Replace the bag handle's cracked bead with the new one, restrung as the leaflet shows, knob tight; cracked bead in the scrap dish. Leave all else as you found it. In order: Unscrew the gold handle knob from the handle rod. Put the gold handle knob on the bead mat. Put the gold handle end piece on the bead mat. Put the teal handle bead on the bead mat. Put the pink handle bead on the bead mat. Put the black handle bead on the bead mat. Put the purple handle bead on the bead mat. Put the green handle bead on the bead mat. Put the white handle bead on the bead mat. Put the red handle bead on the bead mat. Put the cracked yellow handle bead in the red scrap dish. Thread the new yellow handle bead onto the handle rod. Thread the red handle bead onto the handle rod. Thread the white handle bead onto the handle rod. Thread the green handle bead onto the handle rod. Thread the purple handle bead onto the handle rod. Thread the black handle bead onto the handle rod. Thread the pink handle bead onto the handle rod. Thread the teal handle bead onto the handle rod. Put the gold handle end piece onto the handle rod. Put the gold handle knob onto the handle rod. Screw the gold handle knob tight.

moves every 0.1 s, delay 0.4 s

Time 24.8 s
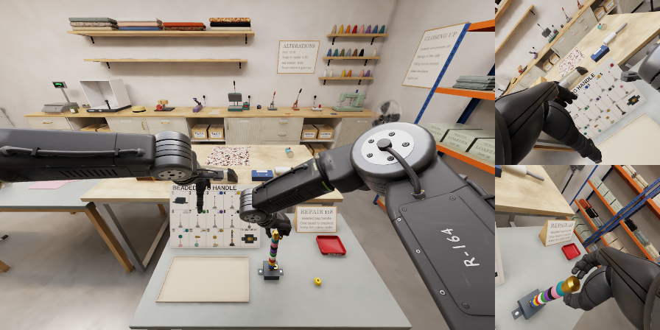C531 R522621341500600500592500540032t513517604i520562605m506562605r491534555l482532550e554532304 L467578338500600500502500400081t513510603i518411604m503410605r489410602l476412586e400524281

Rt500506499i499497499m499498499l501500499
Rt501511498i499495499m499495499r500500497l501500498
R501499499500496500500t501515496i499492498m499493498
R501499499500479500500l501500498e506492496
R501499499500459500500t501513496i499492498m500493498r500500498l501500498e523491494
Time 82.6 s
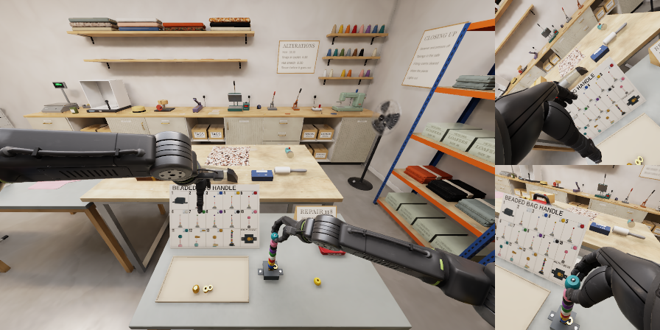C531 R522624341450586499498499600020t513524604i520557605m505556605r492534552l483533547e609582277 L467579338500600500502500400081t513510603i518411604m503410605r489410602l476412586e400524281

R433525497500496500500r500501498l500501498e448524531
R440540497500495500500e451527523
R448551497500495500500e454530515
R453559497500495500500e456533508
R456561497501496500500r500501499l500501499e456534503
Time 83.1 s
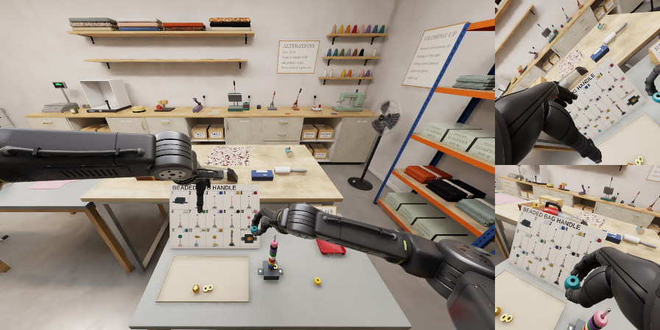C531 R502618341450587497494500600020t513524604i520557605m506556605r492533550l482533545e598582288 L467578338500600500502500400081t513510603i518411604m503410605r489410602l476412586e400524281

R457563497501496500500e455534499
R458564497501496500500e454533497
R458564497501496500500e451531495
R459563497501496500500r499501499
R465563497501497500500
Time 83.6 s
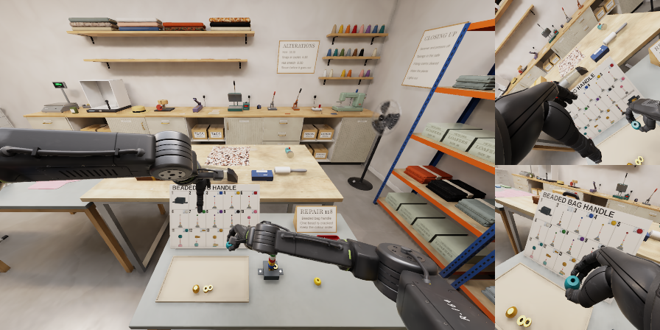C531 R480641340451587493486501599020t513524604i520557605m506556605r492535548l482535543e576597295 L467578338500600500502500400081t513510603i518411604m503410605r489410602l476412586e400524281

R473562498501497500500
R484557498
R494548498
R499532498
hold
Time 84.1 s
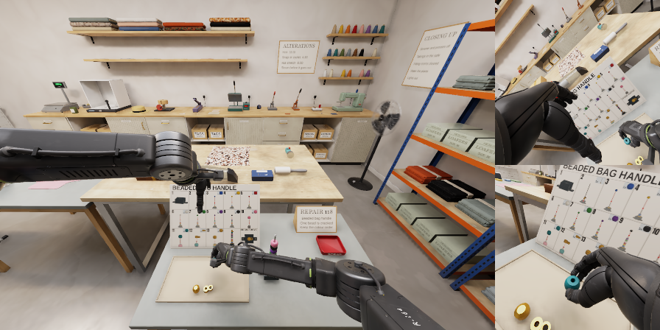C531 R465664340451587490481500598020t513524604i520557605m506556605r491536547l482535542e560606293 L467579338500600500502500400081t513510603i518411604m503410605r489410602l476412586e400524281

hold
hold
hold
hold
hold
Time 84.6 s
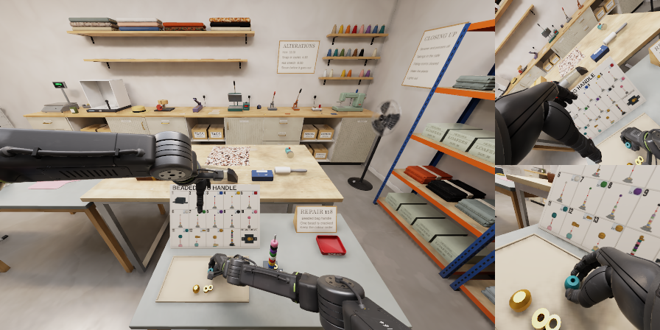C531 R462679339451587490480500598020t513524604i520557605m506556605r491536547l482535542e550613288 L467578338500600500502500400081t513510603i518411604m503410605r489410602l476412586e400524281

hold
R502499499
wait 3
R501500499t501510498i499495499m499495499
Rt500503499i500498499m500498499
Rt500499500i500501500m500501500
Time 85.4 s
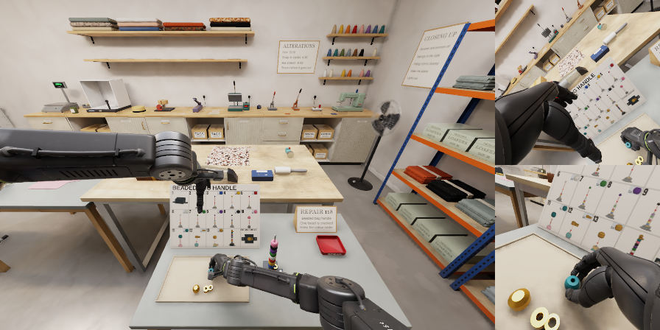C531 R462679340451587490480500598020t513524604i520557605m506556605r491536547l482535542e550613288 L467579338500600500502500400081t513510603i518411604m503410605r489410602l476412586e400524281

R501500499t500499500i500501500
Rt500499500i500502500m500502500
R501498499t500498500i500503500m500503500
R501486499t500494500i500506500m500506500r500499501l500500501e506493507
R502470499t500493500m500506500l501498502e514488511
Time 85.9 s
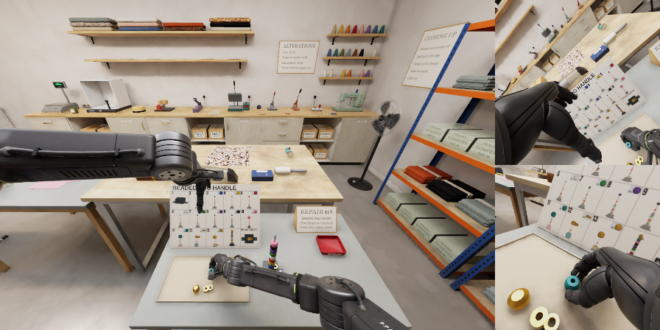C531 R462680340451587490480500598022t513522604i520558605m505557605r491536547l482535542e550613288 L467579338500600500502500400081t513510603i518411604m503410605r489410602l476412586e400524281

R511454498500502500500r500499505l500499503e528483514
R521443497500503501500m500502500l501498504e539480513
R532439496500504501500l500499505
R540438496500504500500r500500502
R544439495499505500500r500500502
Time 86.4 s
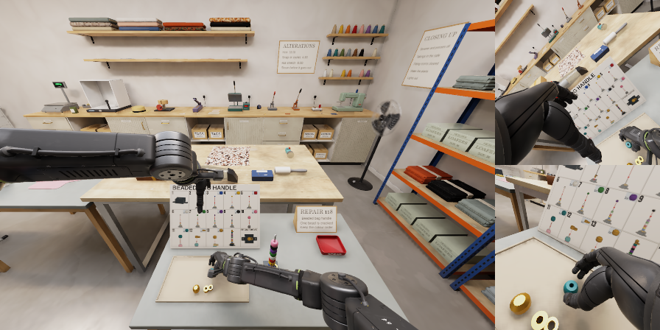C531 R463674340451587491480500598035t512516604i520564605m505563605r491535548l482534544e552612289 L467578338500600500502500400081t513510603i518411604m503410605r489410602l476412586e400524281

R546439496499505500500e550471503
R546440495499505500500r500500502l501500501e548469501
R546440495500505500500e546468498
R546440495500505500500e544467495
R547441496500505500500r500499501e543465493
